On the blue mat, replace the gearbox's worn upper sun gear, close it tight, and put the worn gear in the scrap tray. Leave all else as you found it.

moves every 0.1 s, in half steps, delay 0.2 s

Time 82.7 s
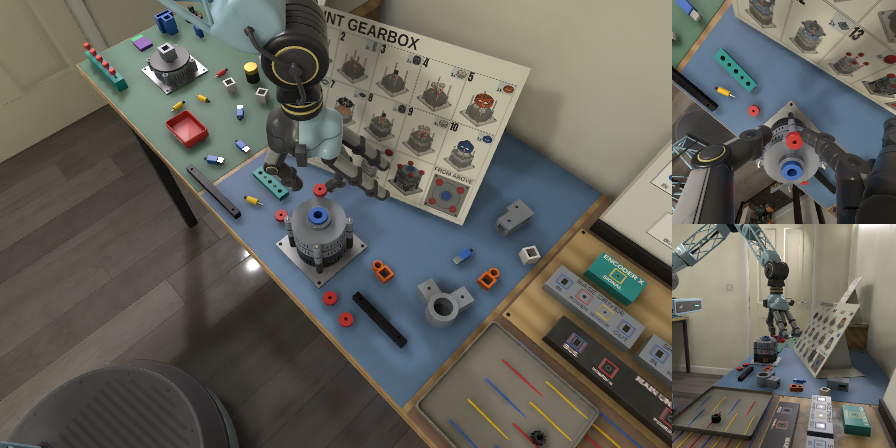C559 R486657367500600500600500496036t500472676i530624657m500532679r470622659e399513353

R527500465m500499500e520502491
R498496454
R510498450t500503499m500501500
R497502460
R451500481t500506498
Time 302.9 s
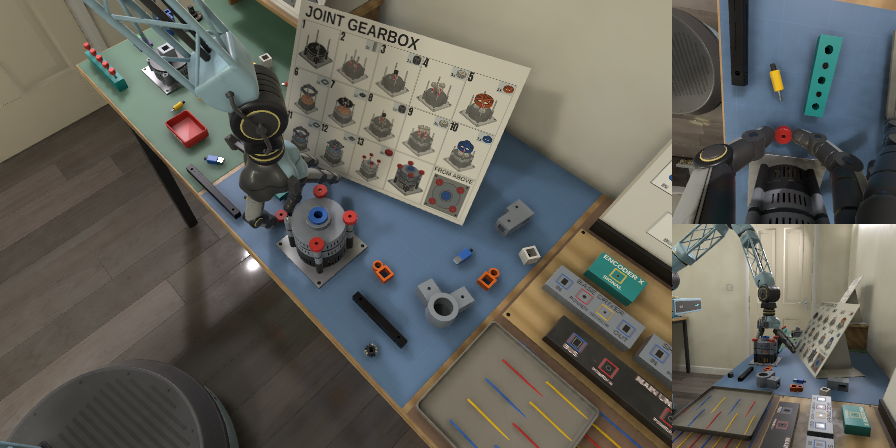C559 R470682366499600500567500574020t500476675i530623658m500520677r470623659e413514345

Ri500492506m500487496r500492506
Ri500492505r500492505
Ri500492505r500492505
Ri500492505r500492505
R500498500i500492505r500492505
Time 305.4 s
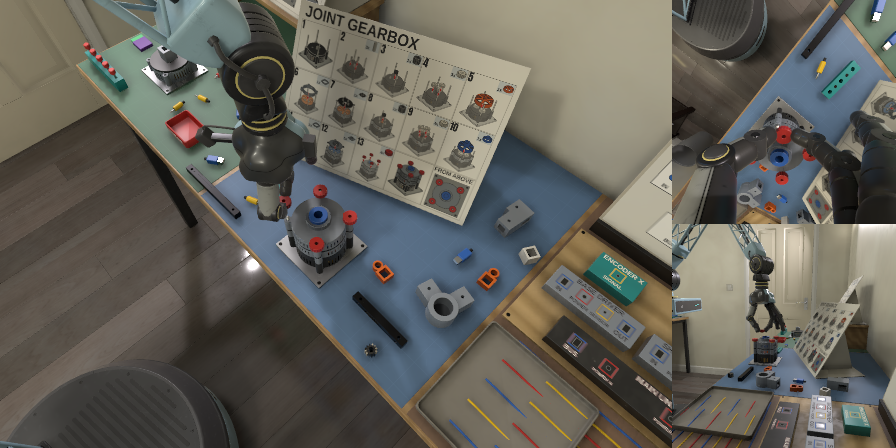C559 R476651353500600500515500599017t500478675i530594676m500519677r470594676e407494323

R499504497
hold
hold
R500500500500500500500
hold
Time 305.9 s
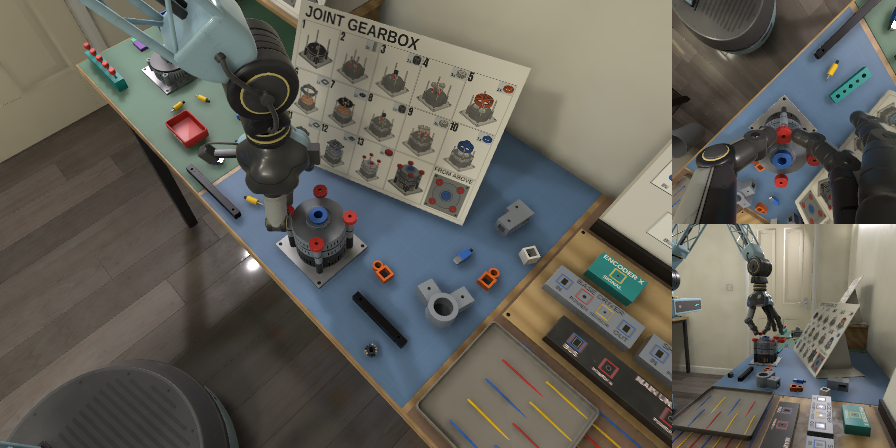C559 R477654350500600500504500600017t500478675i530594676m500519677r470594676e410495322

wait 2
R500504500
R500506500
R500508500
R500508500
R498510499
R500510500
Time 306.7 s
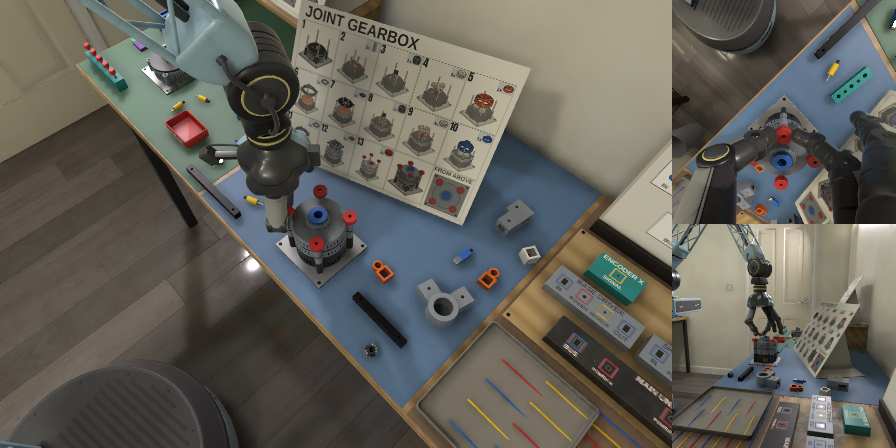C559 R477655350500600500504500600017t500478675i530594676m500519677r470594676e410495322

R500508500
hold
R500500500
hold
hold
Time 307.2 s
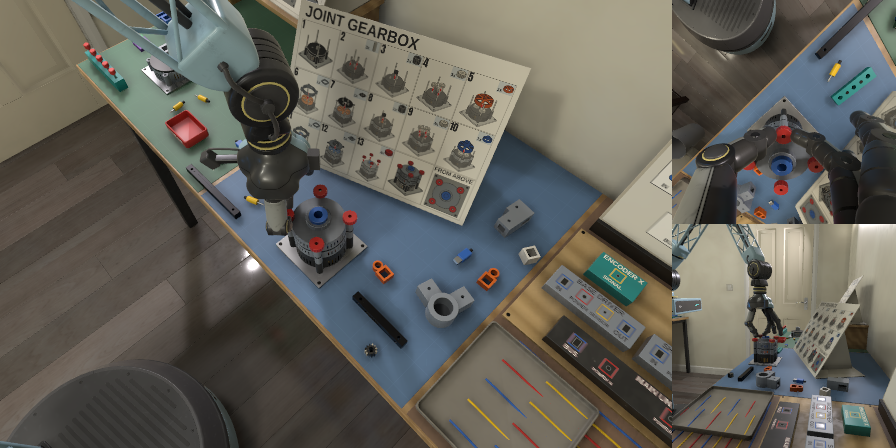C559 R477657350500600500504500600017t500478675i530594676m500519677r470594676e411496323

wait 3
Rt500506498m500491496
Rt500502499m500497499
Rt500499500m500501500
hold
Rt500499500m500501500
Rt500499500m500501500
Rt500497500i500504498m500503500r500504498
Rt500496500m500504500
Rt500497500i500505498m500503500r500505498
Ri500514493r500513493
Ri500516490m500502500r500515491
Ri500516489m500501501r500519488
R498498496i500514489m500501501r500515490
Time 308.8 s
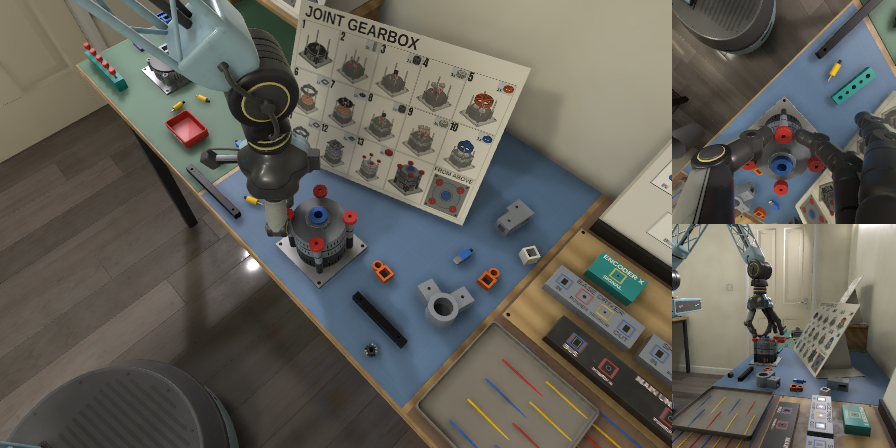C559 R477657350500600500504500600028t500473676i530602673m500524677r470601673e411496323

R481498481i500509493r500511492
R468500468i500506496r500506495
R491500480i500503498
R529500499i500502498m500498499
R549500498i500501499m500497499
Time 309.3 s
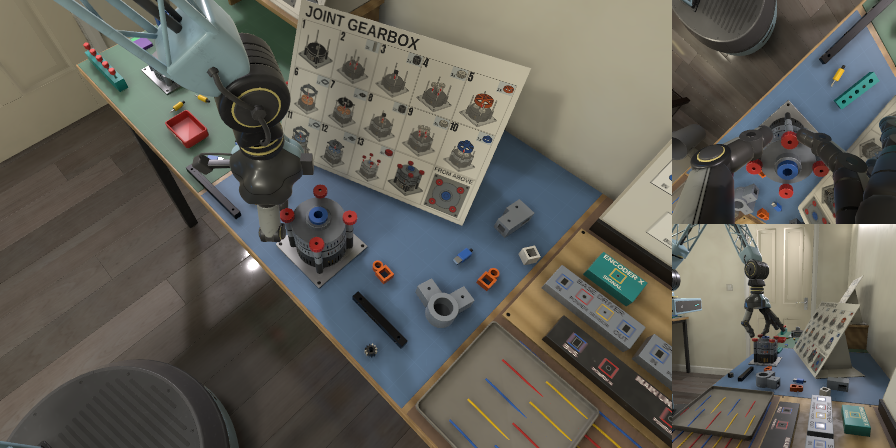C559 R473657347500600500504500600031t500473676i530622659m500528679r470623659e410494321

R552500488500500500500
R535500520m500492498
R514500561m500491498
R485500554m500496499
R460500515m500501500
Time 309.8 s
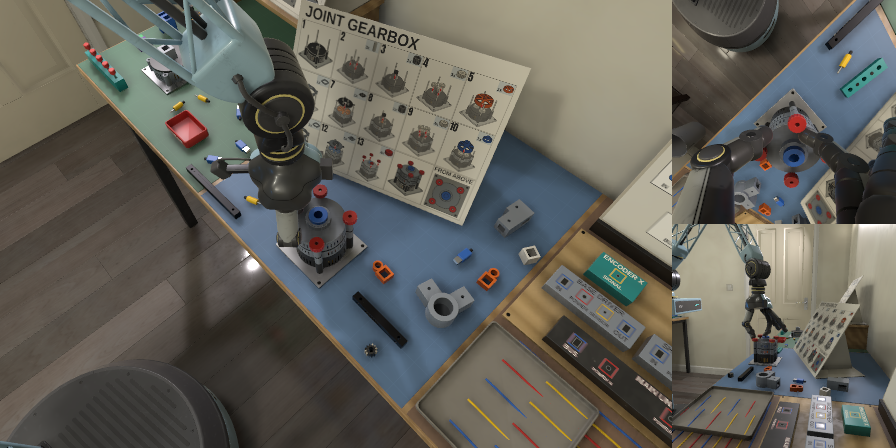C559 R482657347500600500504500600031t500473676i530624657m500527678r470624657e415497321

R448500503t500501500
R448500515t500504500
R466500483t500505499
R487500442t500507498
R517500447t500504499
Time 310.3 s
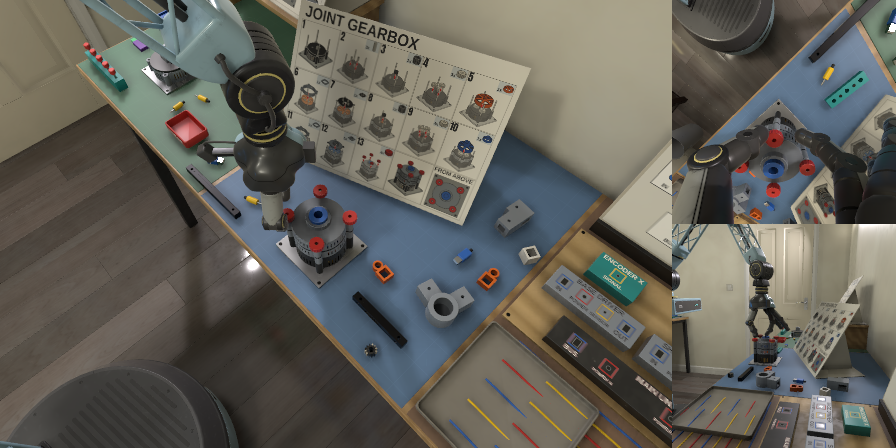C559 R474657354500600500504500600035t500467677i530624657m500525678r470624657e410496324

R540500485t500501500
R550500496m500499500e522516507
R551500487t500499500
R533500519m500494499
R514500561m500492499
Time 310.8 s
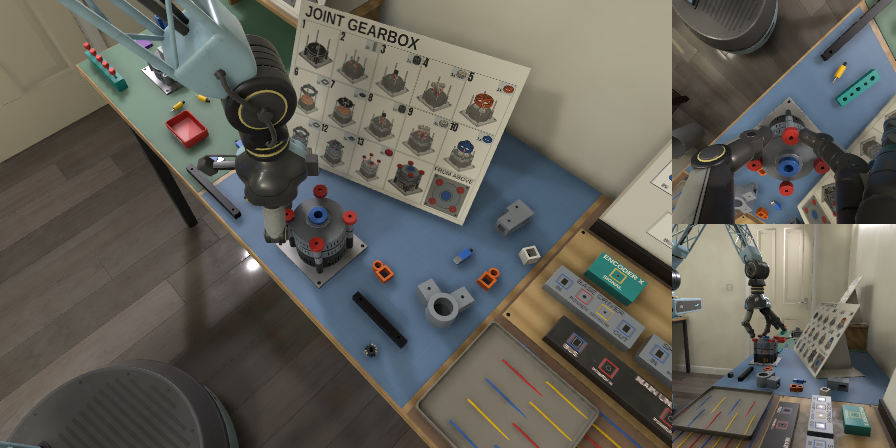C559 R478657347500600500503500600035t500473676i530624657m500531679r470624657e413496320

R485500554m500496499
R460500515m500499500
R448500503m500501500
R448500515t500504499
R466500483t500506499
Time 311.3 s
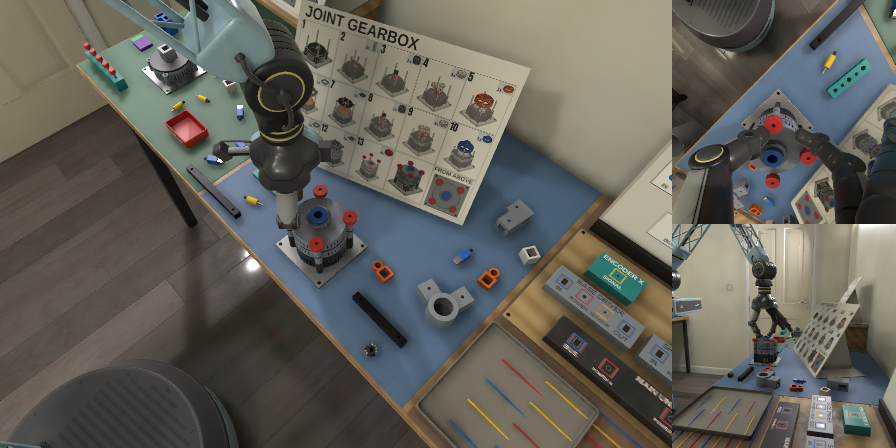C559 R479657353500600500504500600032t500469676i530624657m500524678r470624657e412497324

R485500441t500508499
R517500447t500504499
R540500485t500501500
R550500496t500499500
R551500487
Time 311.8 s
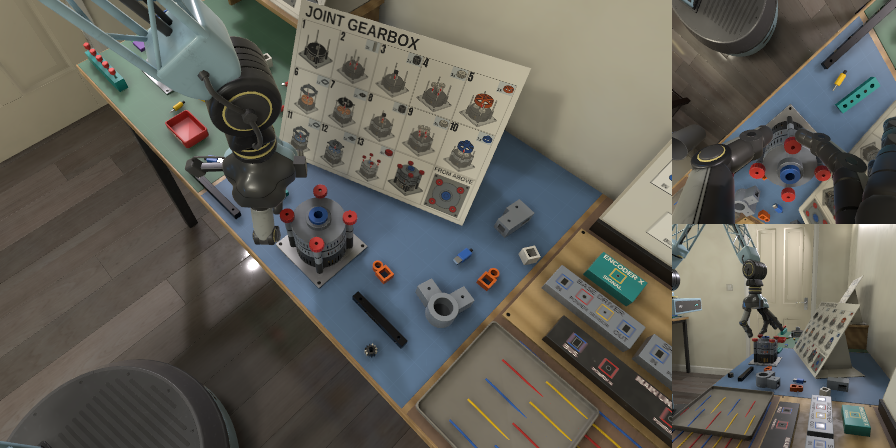C559 R473657346500600501504499600030t500473676i530624657m500527678r470624657e410494320

R533500519m500494499
R513502562m500492498
R484500556m500497499
R461500513e473492514
R447498502m500501501
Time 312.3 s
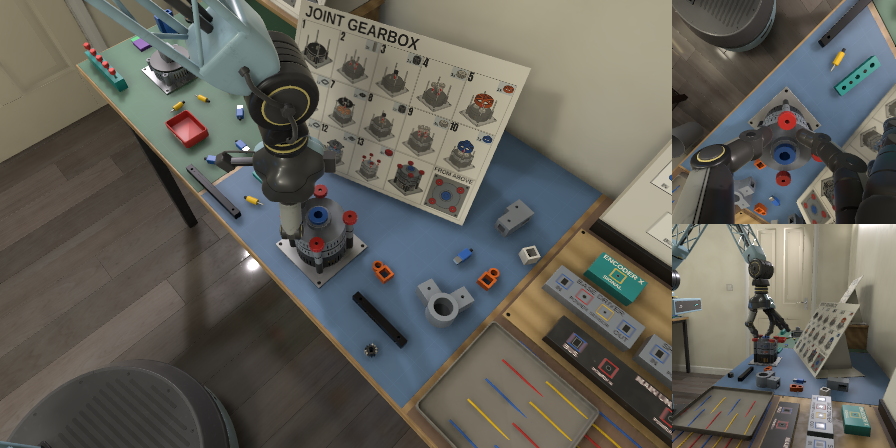C559 R482657349500600501504499600031t500472676i530624657m500526678r470624657e415498323

R448500515t500504499
R466500483t500506499
R488500440t500508499
R517498447t500504499
R540500485t500501500
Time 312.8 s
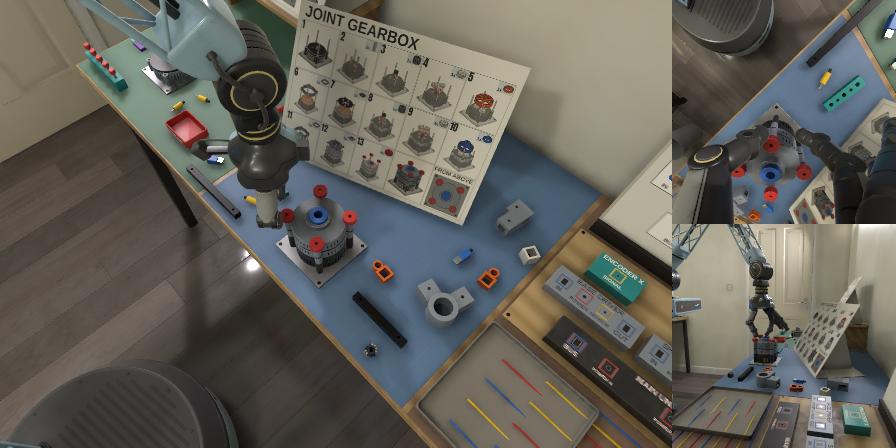C559 R472657353500600500504500600033t500470676i530624657m500526678r470624657e409495324

R550502496t500499500
R549500479m500496498
R529498476m500494498
Rm500493498
Rm500493498
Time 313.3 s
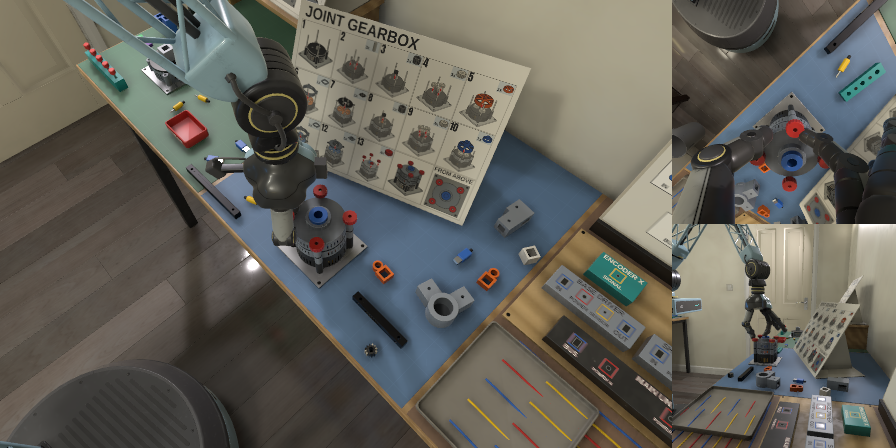C559 R480657345500600500504500600034t500473676i530624657m500531679r470624657e414496320

hold
R498500506
R502500542m500496499
R502500572
R484500556m500501501
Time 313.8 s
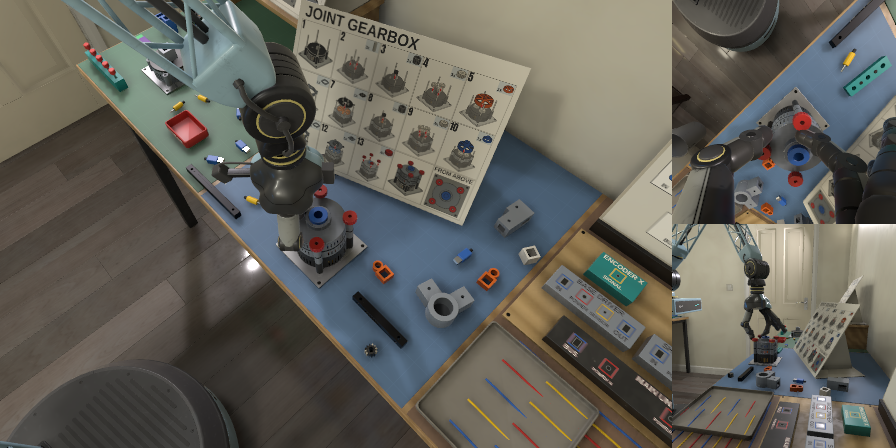C559 R482657344500600500504500600029t500472676i530624657m500525677r470624657e415497319

R461500513m500503501
R448500503
R448500515t500504499
R466500483
R486500439t500508498
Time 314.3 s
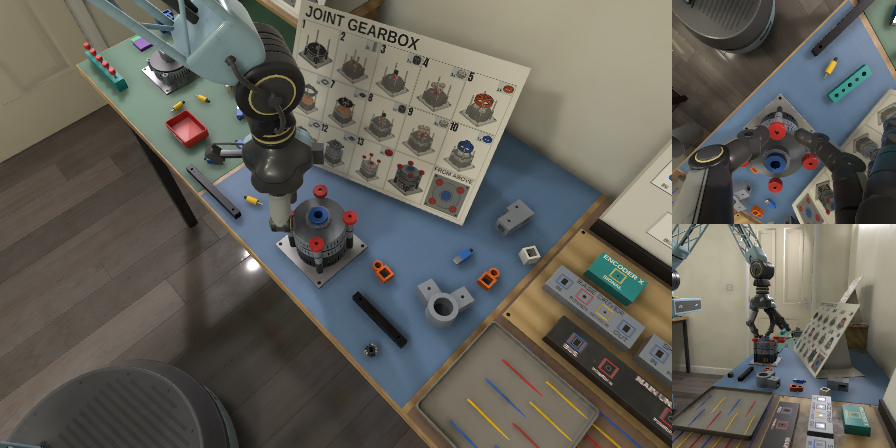C559 R476657352500600500504500600033t500468677i530624657m500524678r470624657e411497324

R517500447t500504499e512496481
R540500485t500501500
R549500498m500499500
R550500484
R534500517m500495499
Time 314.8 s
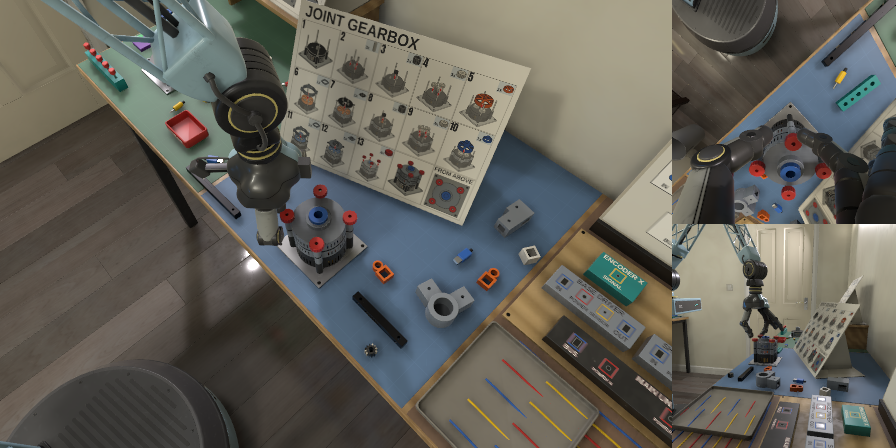C559 R473657346500600501503499600032t500473675i530624657m500528678r470624657e411495321

R514502561m500492498
R485500554m500496499
R461500513m500499500
R448498503m500501501
R448500515
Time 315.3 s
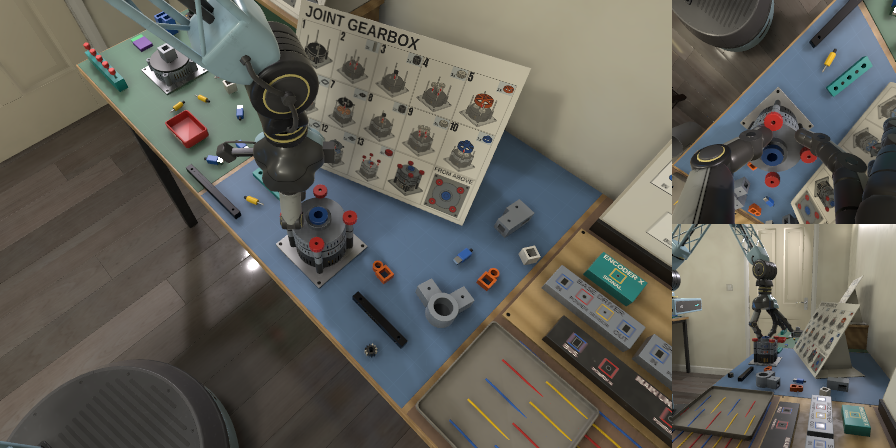C559 R481657354500600500504500600030t500471676i530624657m500525678r470624657e414498324

R466500483t500505499m500501500
R485500441t500507498
R517498447t500504499
R540500485t500501500
R549502498
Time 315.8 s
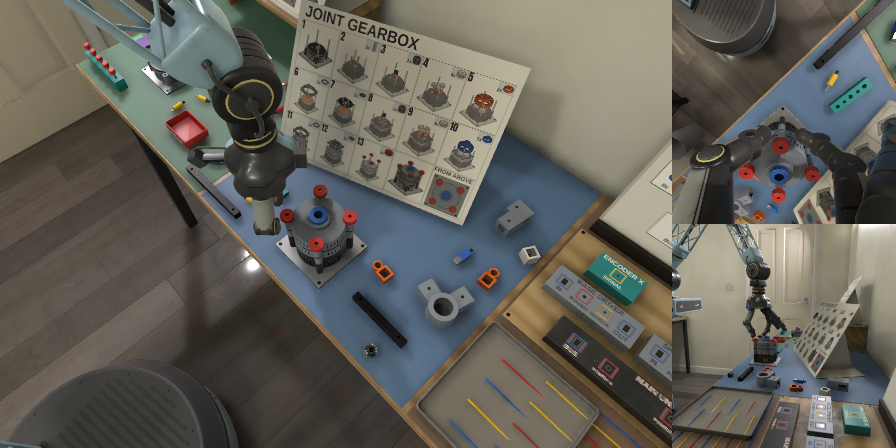C559 R472657349500600500504500600031t500472676i530624657m500526678r470624657e409494321

R551500487t500499500m500495499
R533498519m500494499
R513500562m500493499e496520540
R484502556e481508533
R460500515m500499500
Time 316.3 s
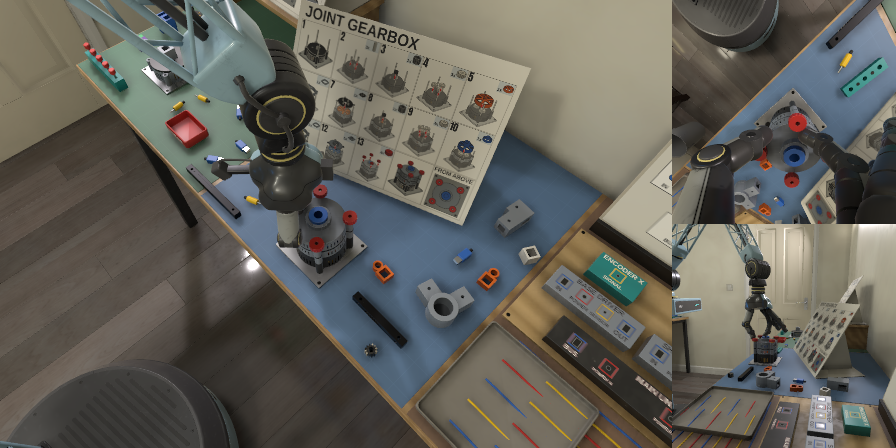C559 R482657346500600500504500600032t500472676i530624657m500527678r470624657e415497320

R448498500m500501500
R448500515t500504499
R466502483t500506499
R486500439t500508499
R518498445t500504499
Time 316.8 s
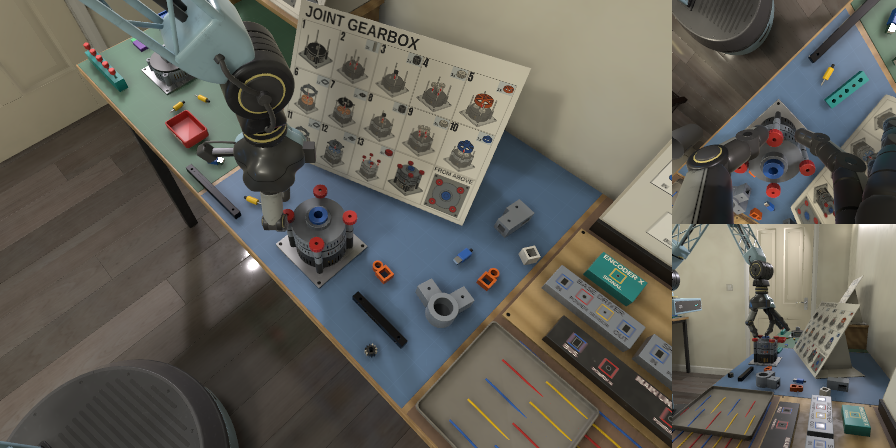C559 R474657354500600500504500600035t500467677i530624657m500525678r470624657e410496324

R540500485t500501500
R549502498t500499500
R551500487m500496499
R533498519m500494499
R513502562m500493498
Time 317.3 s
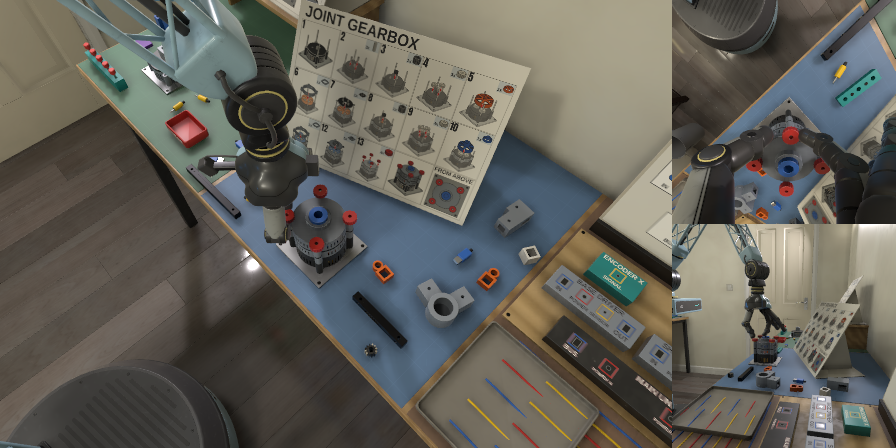C559 R478657347500600500503500600034t500473676i530624657m500530679r470624657e413496320

R484502556m500497499
R461500513m500499500
R447498502m500501501
R448500515
R466502483t500505499m500501500e482486496
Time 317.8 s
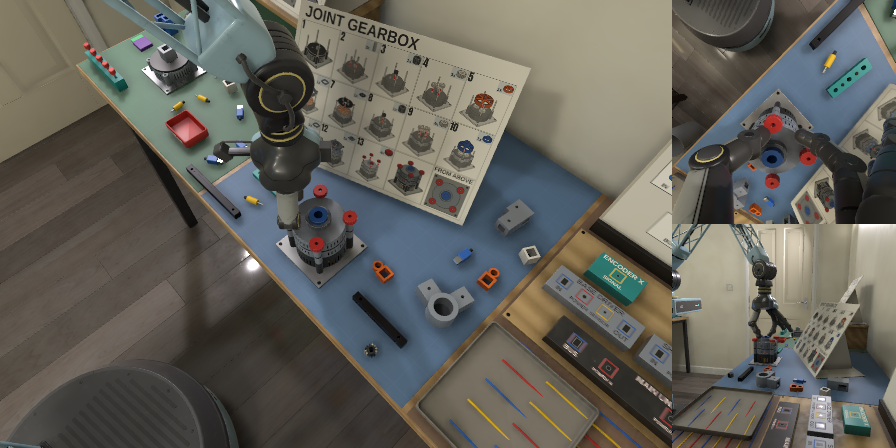C559 R481657353500600500504500600032t500470676i530624657m500525677r470624657e413498324

R485500441t500507499e496484476
R516498449
R540498485t500501500
R550502496
R549502479t500499500m500496499
